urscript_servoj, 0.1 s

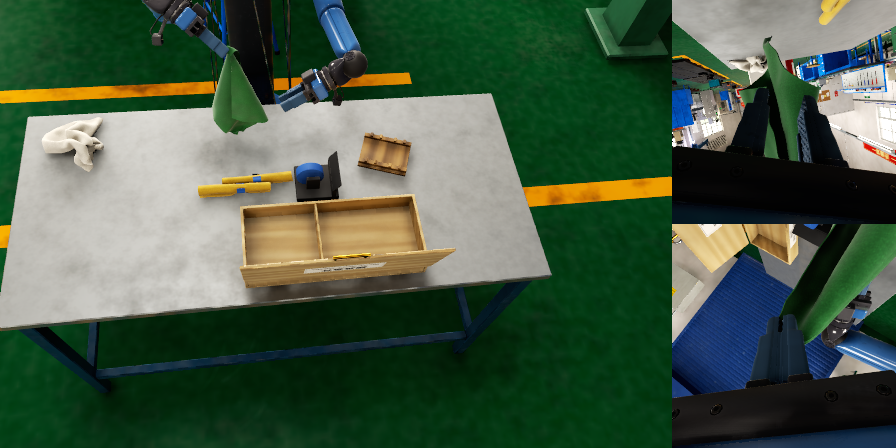R joints 8 5 140 51 -103 -84, 463 -102 1260, 48 69 -54, -74 -1 -67, 2. L joints 6 -2 98 65 -89 -105, 458 54 1039, 16 -89 -42, 94 0 35, 30. Torso joints 836. Base. Camera 1534 -88 2312, -46 15 -88, 18 98 8
servoj([0.1458, 0.0796, 2.4521, 0.8835, -1.8005, -1.4744]) # right
rq_move(250) # right
servoj([0.1088, -0.0324, 1.7135, 1.1286, -1.5603, -1.8359]) # left
rq_move(175) # left
set_torso([0.836])
set_base([0.000, 0.000, 0.0000])

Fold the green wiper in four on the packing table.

servoj([0.1458, 0.0789, 2.4527, 0.8834, -1.7993, -1.4753]) # right
rq_move(255) # right
set_base([0.000, 0.000, 0.0003])
